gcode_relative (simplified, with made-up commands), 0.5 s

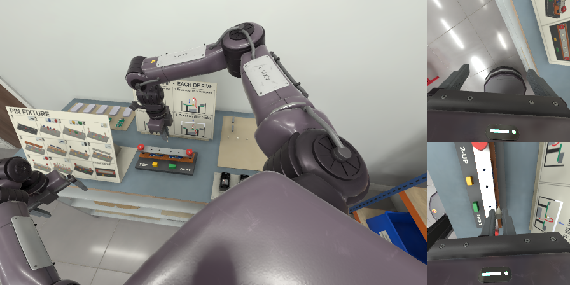R 551 -269 154, 0 0 -100, 55 -84 0, 12. L 621 128 107, 0 0 -100, 0 -100 0, 110. Base. Head -49 52. Camera 106 -59 681, 40 -47 -79, -76 -65 0

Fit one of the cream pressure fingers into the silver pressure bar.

T1 G91 G1 X46.7 Y57.4 Z-19.1 A0.0 B0.0 C0.0 S0.3
T2 G91 G1 X0.1 Y0.5 Z0.0
